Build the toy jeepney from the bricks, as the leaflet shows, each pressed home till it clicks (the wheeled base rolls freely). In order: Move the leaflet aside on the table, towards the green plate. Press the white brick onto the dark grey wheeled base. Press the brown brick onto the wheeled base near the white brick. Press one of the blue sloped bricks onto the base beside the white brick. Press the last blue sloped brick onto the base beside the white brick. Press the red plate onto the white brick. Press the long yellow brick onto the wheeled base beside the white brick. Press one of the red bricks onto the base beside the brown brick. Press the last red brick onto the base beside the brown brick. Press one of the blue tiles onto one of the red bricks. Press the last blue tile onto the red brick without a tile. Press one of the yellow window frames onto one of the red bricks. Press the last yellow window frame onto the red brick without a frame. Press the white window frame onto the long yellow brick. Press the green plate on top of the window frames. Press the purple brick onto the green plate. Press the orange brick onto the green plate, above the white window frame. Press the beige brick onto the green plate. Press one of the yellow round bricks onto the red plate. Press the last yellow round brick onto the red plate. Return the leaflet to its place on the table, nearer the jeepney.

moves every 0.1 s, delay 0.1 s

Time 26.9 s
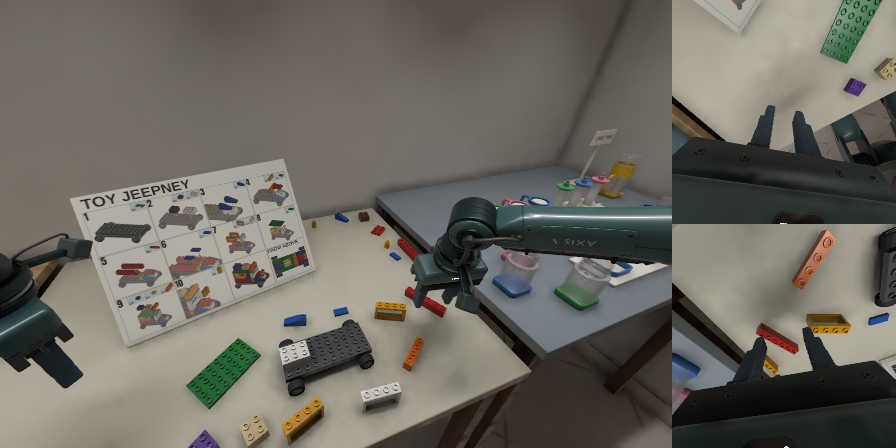C532 R546609341497598521401500485051e610538290 L411591295500600500589500455026e365541236

B509468585
B509468585
B509468583
B508469582
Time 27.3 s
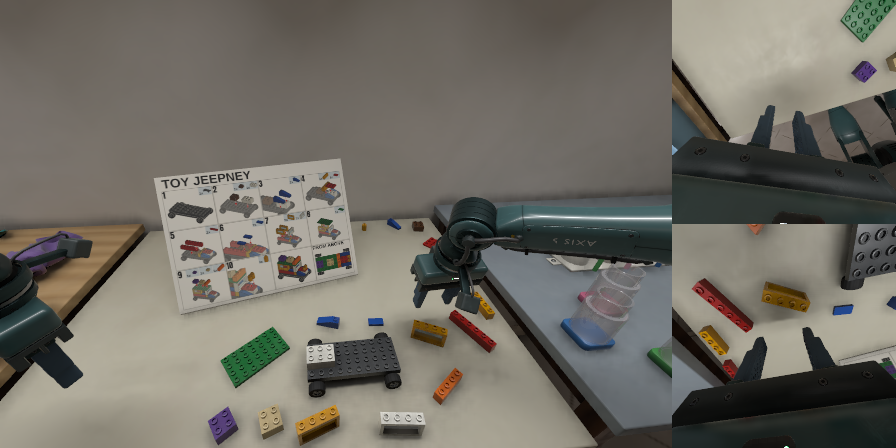C532 R546609341497598521401500485051e610538290 L411591295500600500589500455026e365541236

B508470580
B508471576
B507473571
B506475566
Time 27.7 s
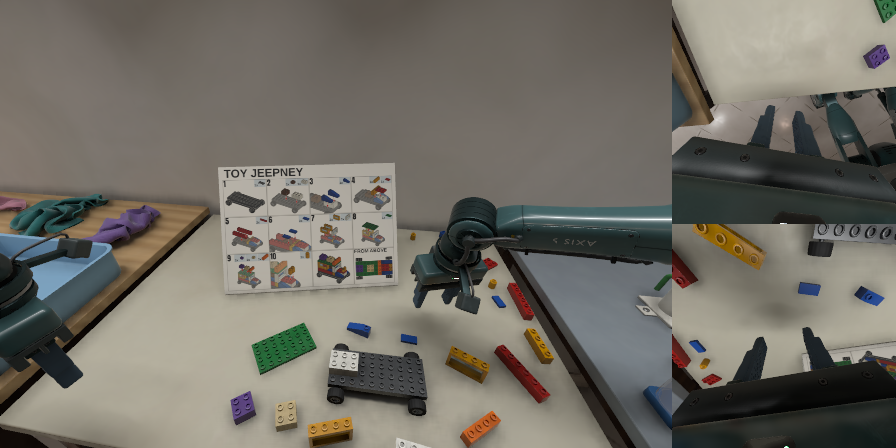C532 R546609341497598521401500485051e610538290 L411591295500600500589500455026e365541236

B506477561
B505479555
B505481549
B504484542
